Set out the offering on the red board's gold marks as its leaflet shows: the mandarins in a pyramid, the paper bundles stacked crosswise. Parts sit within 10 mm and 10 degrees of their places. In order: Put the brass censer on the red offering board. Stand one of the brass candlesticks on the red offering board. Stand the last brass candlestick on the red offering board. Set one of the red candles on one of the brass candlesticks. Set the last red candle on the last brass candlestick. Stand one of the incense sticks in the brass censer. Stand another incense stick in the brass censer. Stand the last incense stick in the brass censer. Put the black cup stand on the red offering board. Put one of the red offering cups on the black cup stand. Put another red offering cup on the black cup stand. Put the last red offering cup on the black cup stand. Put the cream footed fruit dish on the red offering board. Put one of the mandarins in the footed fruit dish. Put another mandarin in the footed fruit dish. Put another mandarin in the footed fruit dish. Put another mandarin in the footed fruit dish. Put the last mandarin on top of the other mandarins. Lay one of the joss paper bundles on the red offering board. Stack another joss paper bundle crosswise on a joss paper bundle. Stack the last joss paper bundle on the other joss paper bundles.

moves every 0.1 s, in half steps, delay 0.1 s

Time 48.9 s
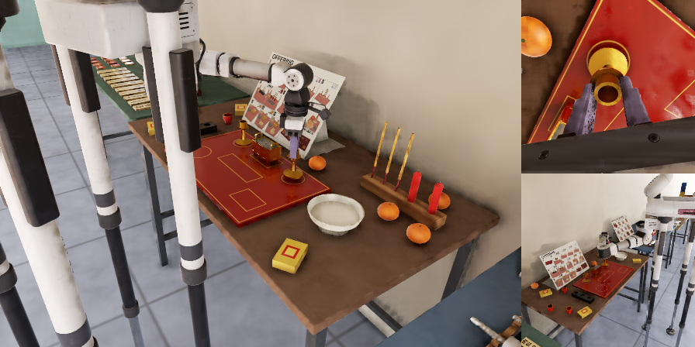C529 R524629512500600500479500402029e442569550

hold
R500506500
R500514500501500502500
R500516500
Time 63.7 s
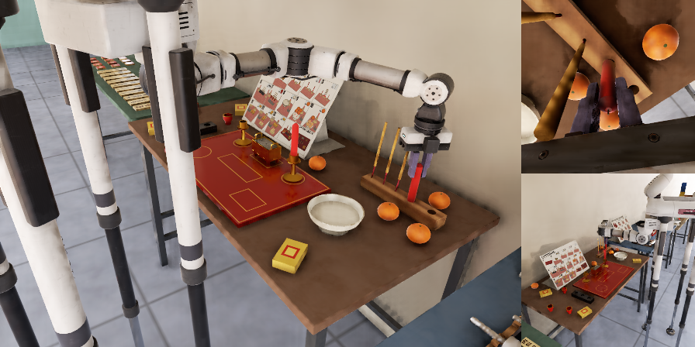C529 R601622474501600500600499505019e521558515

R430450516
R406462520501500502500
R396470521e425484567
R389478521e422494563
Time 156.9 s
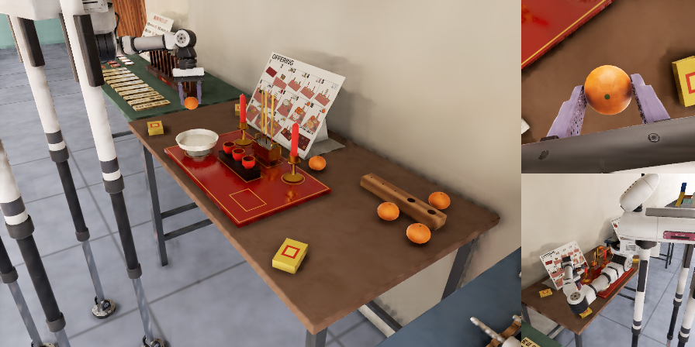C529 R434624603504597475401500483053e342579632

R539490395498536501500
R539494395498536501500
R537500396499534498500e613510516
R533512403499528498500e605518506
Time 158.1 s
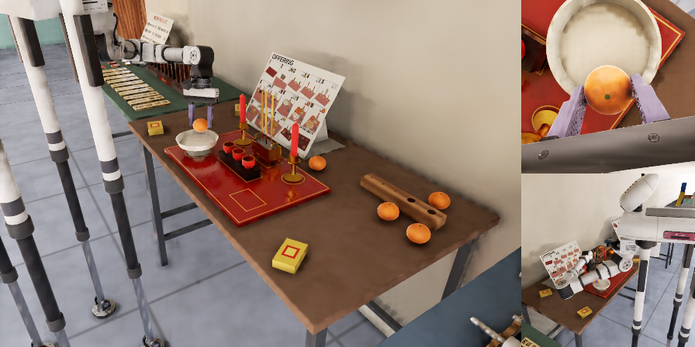C529 R447630566495597475402500521053e381583637

R500520500
R500522500
R501520502500500500511
R500514500
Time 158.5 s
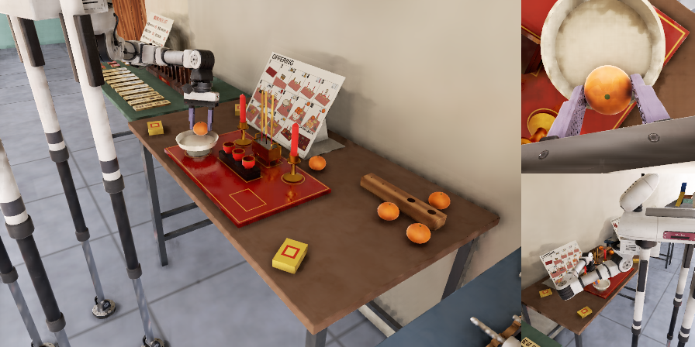C529 R447633566495597475402500521053e381585637

R500506500
hold
hold
hold
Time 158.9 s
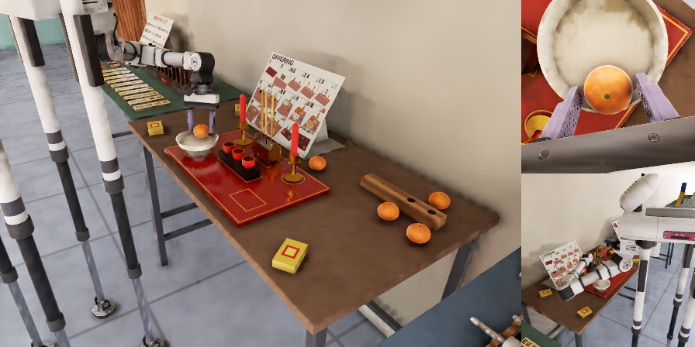C529 R447635566495597475402500521064e380585637

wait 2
R502480506
R503458512
R504428515e505470509
R503406518500496500515e507462509
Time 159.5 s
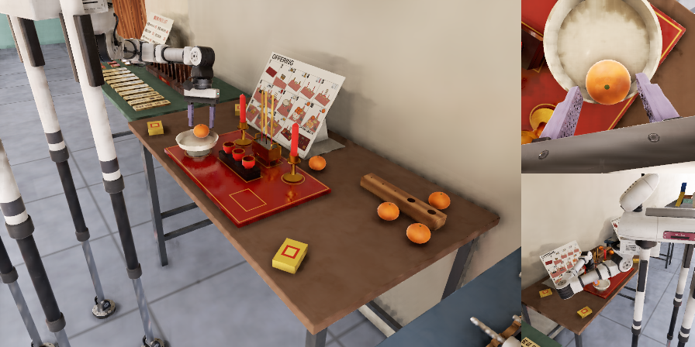C529 R448629567495597475402500521064e380583637

R504394513500494500500
R506396507500490500500
R526412503500490500500
R549432503500490500500
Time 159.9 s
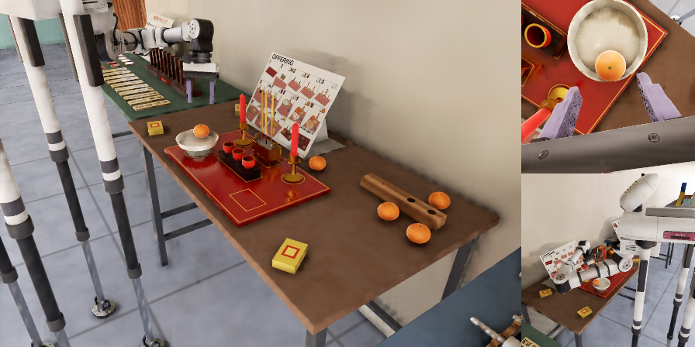C529 R449607570497597475401501516073e382573640

R578454505499490502500
R599470505499490502500
R612484506500490500500
R614492505501488498500
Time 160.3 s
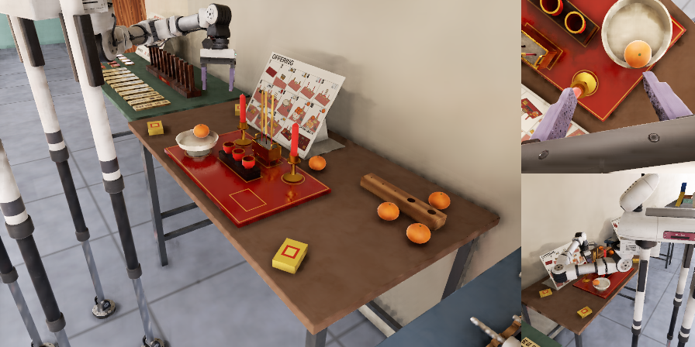C529 R466598570497597474400499509079e396565639

R615498503499488498500
R617500496499488498500
R617502486500488500500
R616502476502488499500
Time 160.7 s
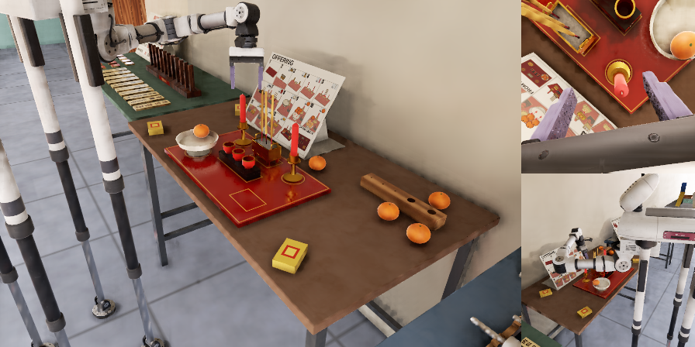C529 R490597570499597474400500501079e414561633

R611502465501488498500
R608502455501488498500
R603502444501488498500
R599502437501488498500
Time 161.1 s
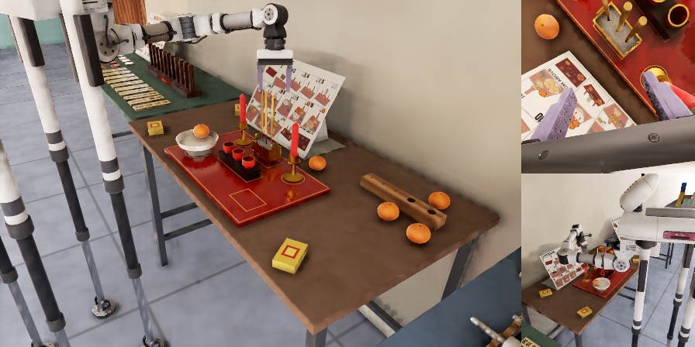C529 R513597562501597474400499493079e433558622

R593506432499488498500
R590510429499488498500
R585522432501488498500
R576534439501488498500
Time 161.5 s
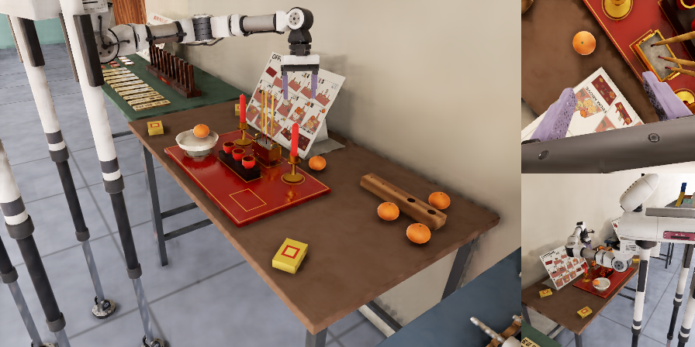C529 R532598547504596474401499484079e449556605

R561552452499490498500
R544570465499490498500
R528588480501490498500
R512602490502490499500
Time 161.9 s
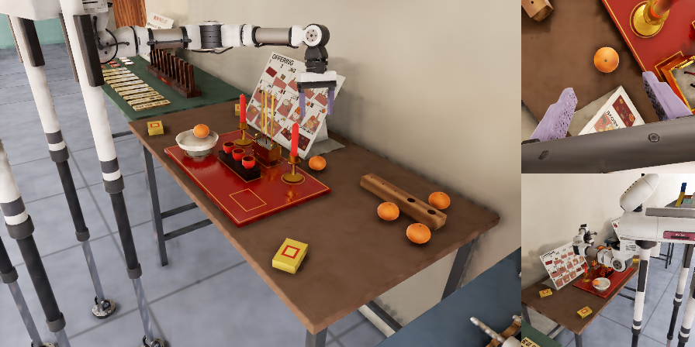C529 R543610538506596474403500477079e458559591

R505610495500490500500e498562492
R502608493499490498500
R504586491
R504556493
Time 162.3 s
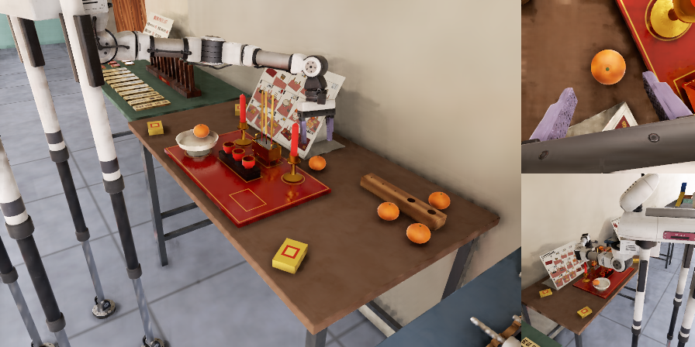C529 R545632536508597475405500470079e458571588

R501528496500498500500
hold
hold
hold
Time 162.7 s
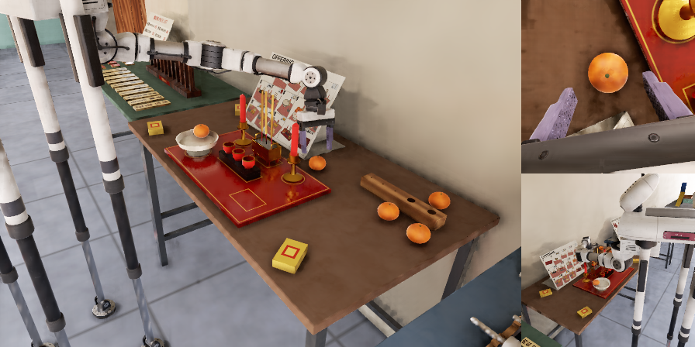C529 R545637535508596475405500469079e458574586

R501512498
R502526493
R503538489
R505542488500500500471
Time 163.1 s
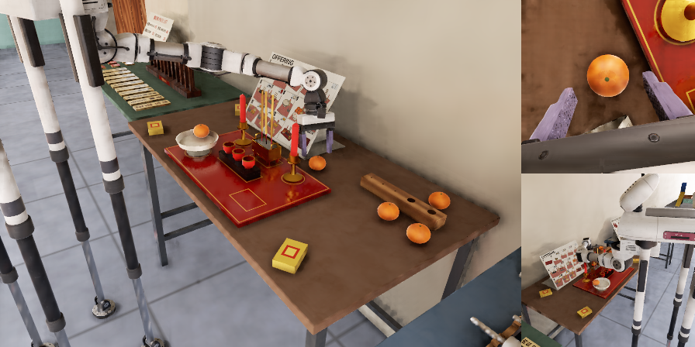C529 R545641534508596475405500469079e458575585

R504538491
R502528493
R501512498
hold
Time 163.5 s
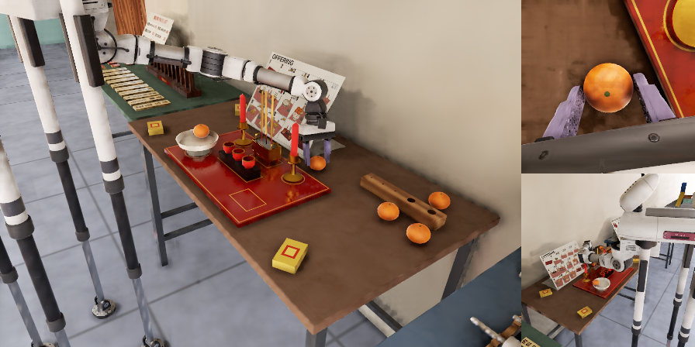C529 R546647532508596475405500469055e459579582

hold
R500502500
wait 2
R500486500
R500466500
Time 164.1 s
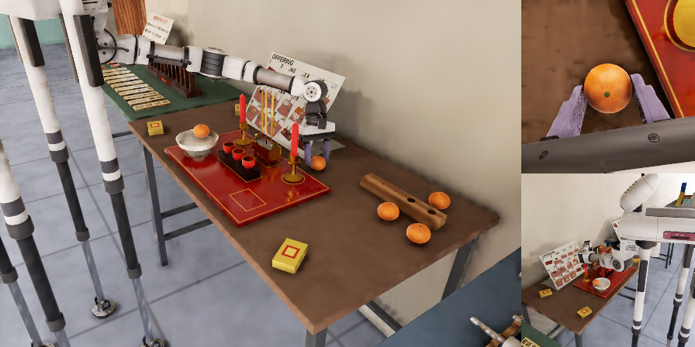C529 R546647533508596475405500469053e459579582

R501436502500502500500
R500412500500506500500
R500396500500508500500
R499392498500510500500
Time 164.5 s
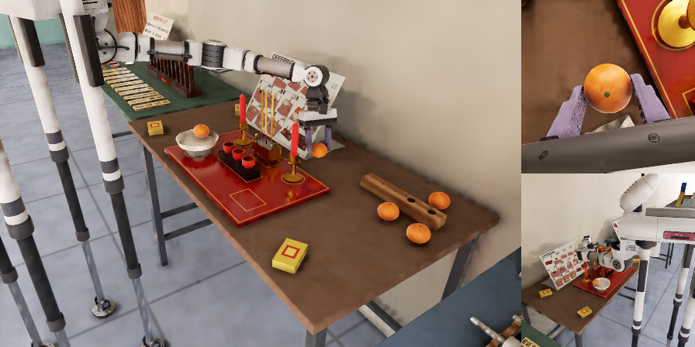C529 R546633533508596475404500472053e459573584

R498392501500510500500
R494390502500510500500
R488392503501510502500
R480394503501510502500
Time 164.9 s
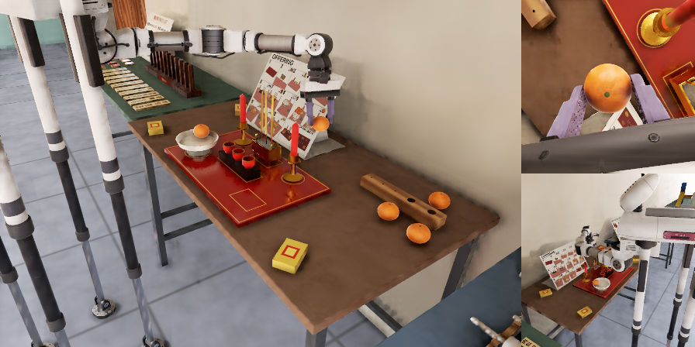C529 R545610533506596475402501479053e460562586

R469404507500510500500
R457414510500510500500
R443426512498510501500
R432436515499510502500
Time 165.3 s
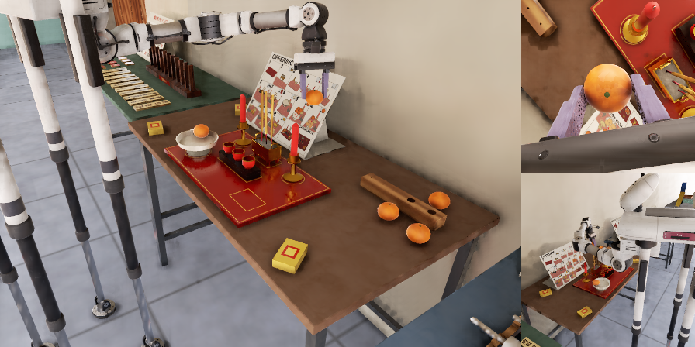C529 R537590534504597474401501486053e458552590

R418452519501510502500
R407466522501510502500e454500567
R398478522498510501500
R395488525498510501500
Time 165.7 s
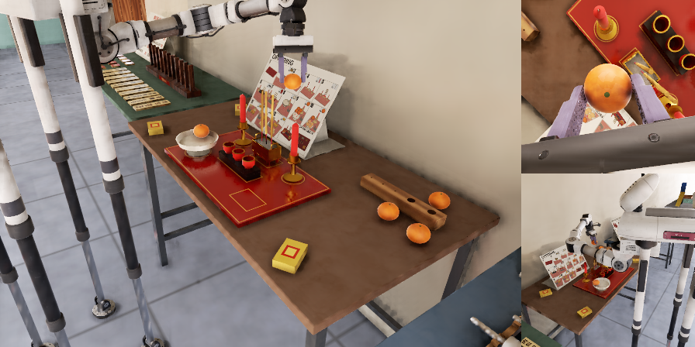C529 R520581539503597474400501493053e450548603

R392498524501510502500
R391508525501510502500
R392518524499510502500
R394524523499510502500
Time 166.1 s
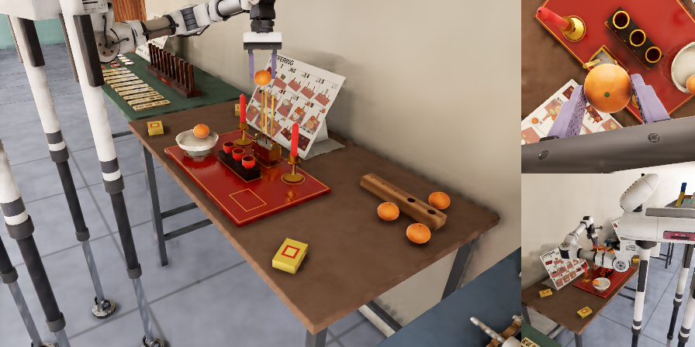C529 R497581544501597475400501500053e437551618

R396532523499512502500
R398540522501512502500
R404550521499510502500
R410560521499510502500e429556535
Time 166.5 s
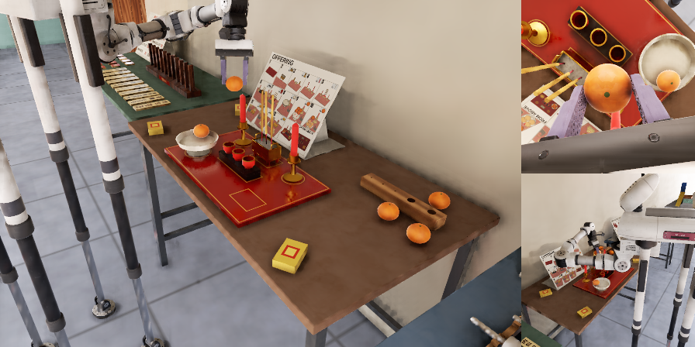C529 R476588549499597475400501508053e423557629

R422572518498510501500
R433582515500510500500
R447590511500512500500
R459596509501510502500
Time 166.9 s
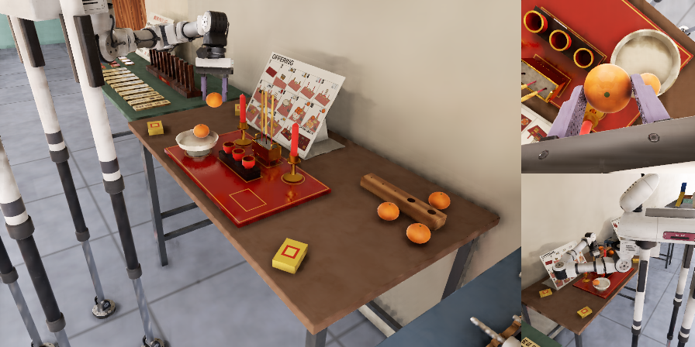C529 R461604553497597474401501515053e408568635

R473600506501508502500
R484596502500508500500
R492576500
R496552501
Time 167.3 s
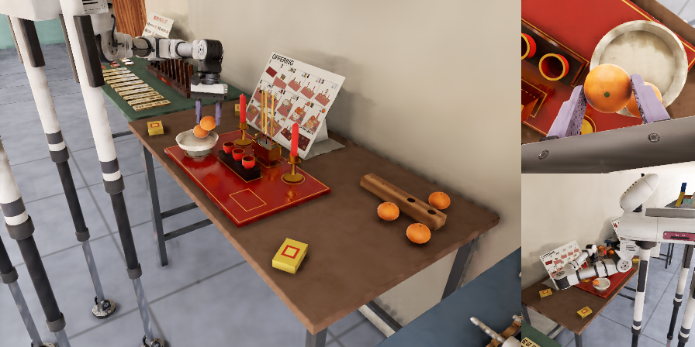C529 R455625554494597475402500522053e399579636

R498526501
hold
hold
hold
hold
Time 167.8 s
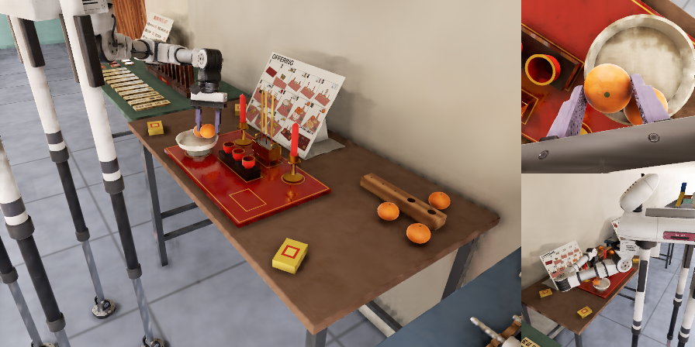C529 R455629554495597475402500521053e398582635

R502508499e499510496
R501518498
R499522498
R498520501500500500510
R501512502
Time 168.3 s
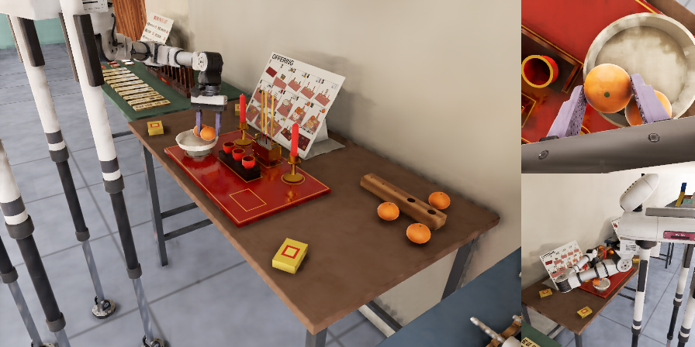C529 R455632554495597475402500522053e397584635

R500506500
hold
hold
hold
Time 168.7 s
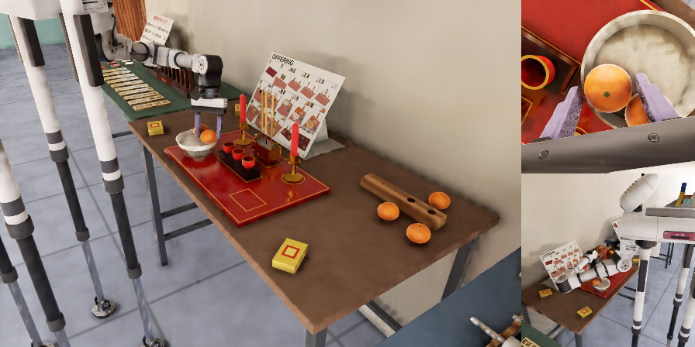C529 R455634554495597475402500521063e397585634

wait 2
R501486504
R502466508
R503444512
R503432510500500500515
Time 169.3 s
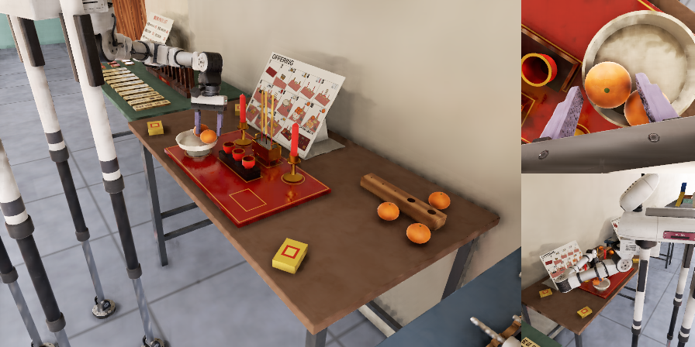C529 R455631555495597475402500521063e397583635

R502438506
R500456500
R499478498e504496501
hold
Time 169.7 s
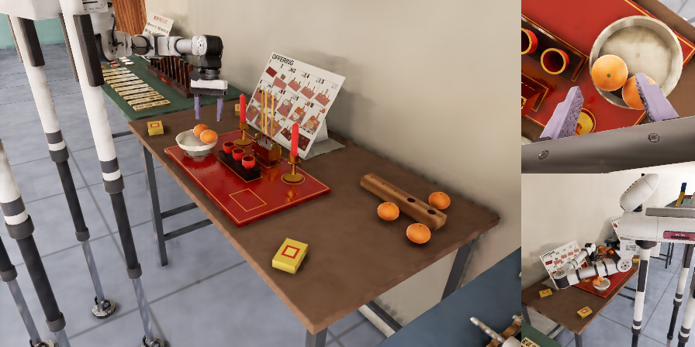C529 R456619556495597475402501521063e398577636

R500500500
hold
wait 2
B500499500
B499497500
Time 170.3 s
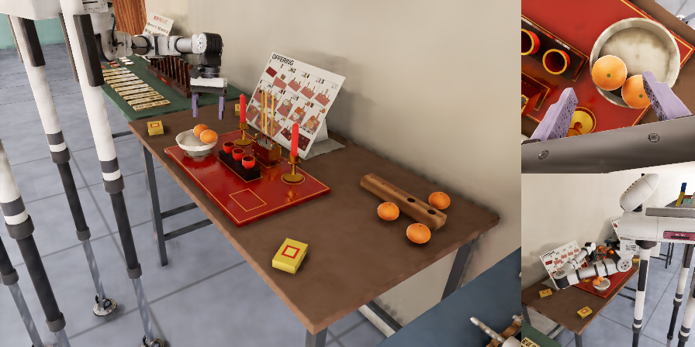C529 R456618556495597475402500521078e398577636

B498494500
B498491500
B497488500
B496485500
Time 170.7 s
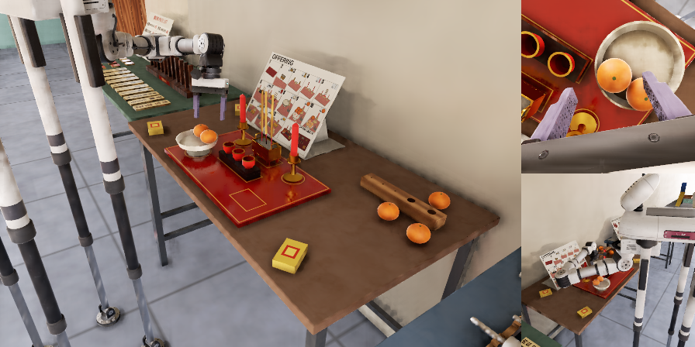C529 R457618554495597475402500521078e400577634

B495482500
B495479500
B494476500
B494473499
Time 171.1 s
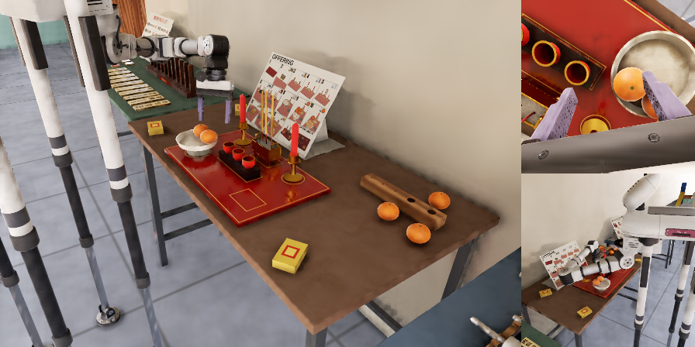C529 R462618547495597475402500521078e404577628

B493471499
B492469500
B491467500
B491464500
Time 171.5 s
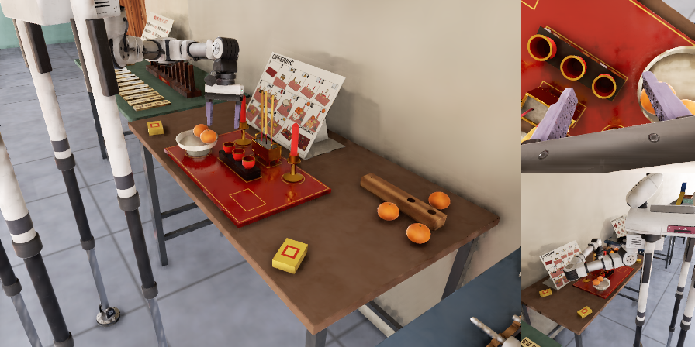C529 R470618537495597475402500522078e412577619

B490462499
B490460500
B490459500
B489457500
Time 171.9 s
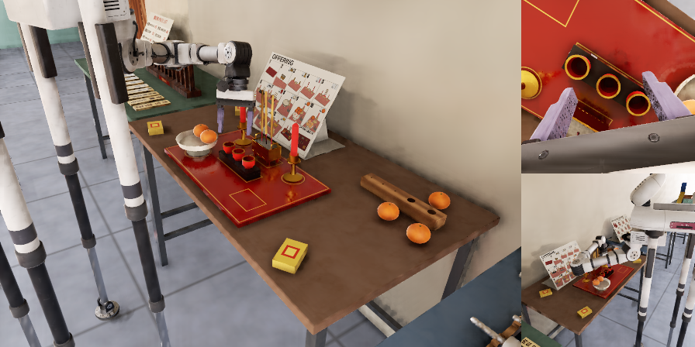C529 R480618524495597475402500522078e422577606

B489456499
B489455499
B488454500
B488454500
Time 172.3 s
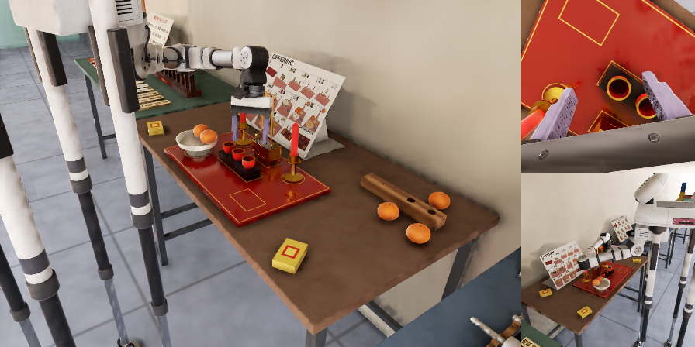C529 R492618508495597475402500522078e434577591

B488453500
B488453499
B488453499
B488453499
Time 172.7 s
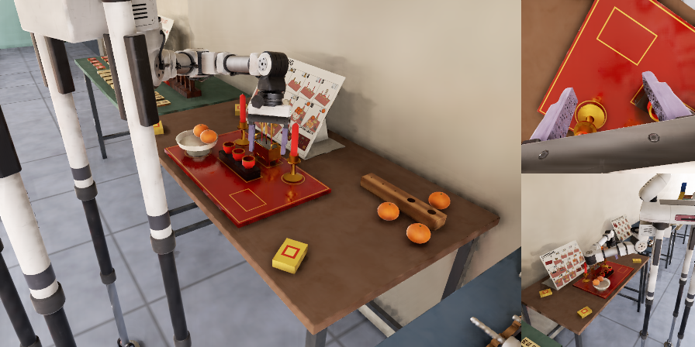C529 R505618492495597475402500522078e446577574

B488453500
B489454500
B489455500
B489456500
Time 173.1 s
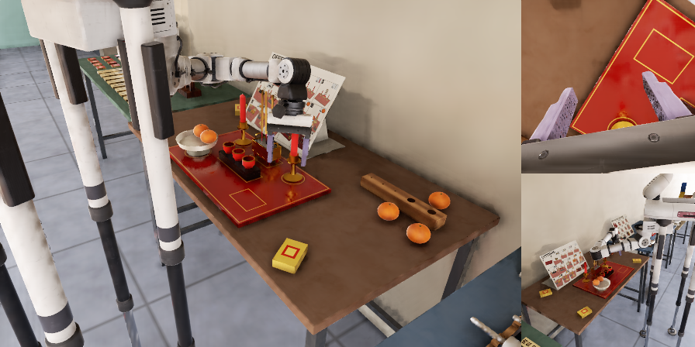C529 R517618476495597475402500522078e459577558

B489457500
B489459499
B490461499
B491462500
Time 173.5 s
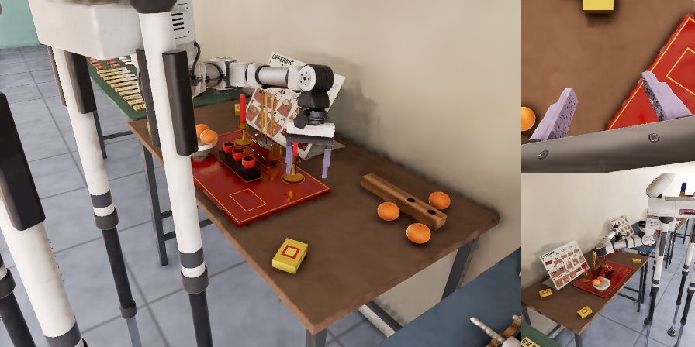C529 R528618461495597475402500522078e470577543

B491464500
B491466500
B492468499
B493471500
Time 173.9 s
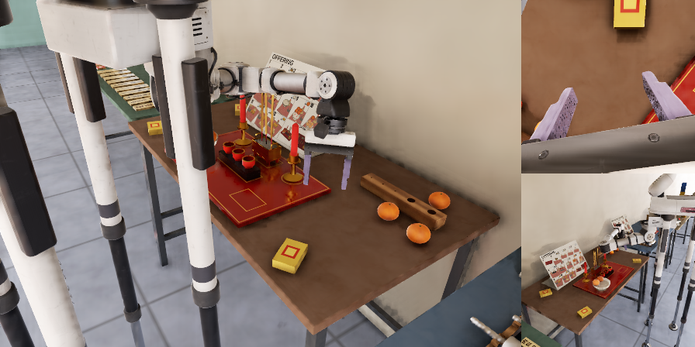C529 R538618449495597475402500522078e480577531

B493474500
B494476500
B495478500
B495481500
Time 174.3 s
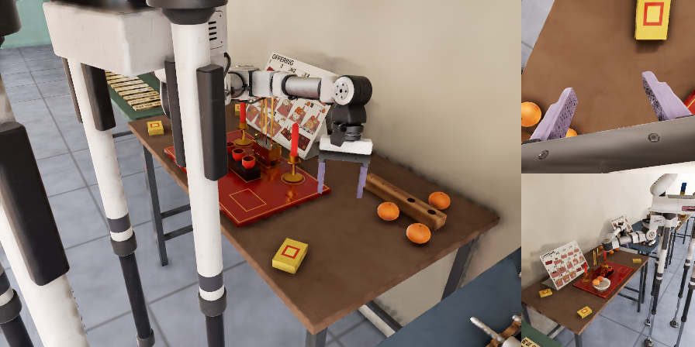C529 R544618440495597475403500522078e487577521

B496485500
B497488500
B498491500
B498494500
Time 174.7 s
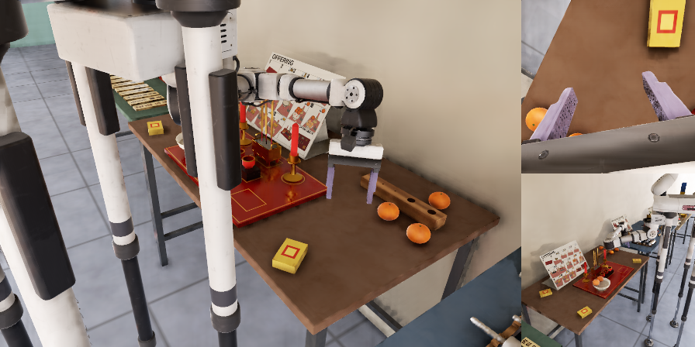C529 R548618435495597475403500522078e492577516

hold
hold
hold
hold
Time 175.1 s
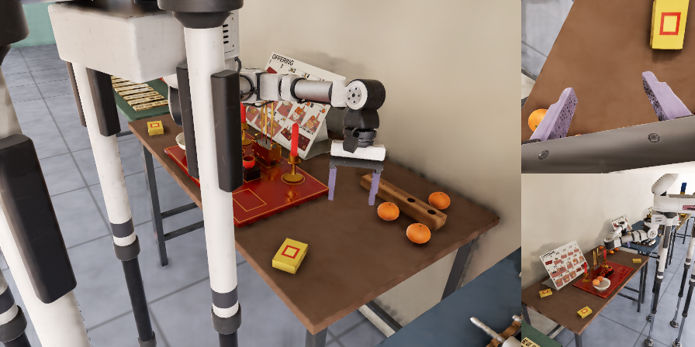C529 R549618434495597475403500522078e492577514

hold
R508488506504500499500
R521482517508500498500
R545492535518500497500
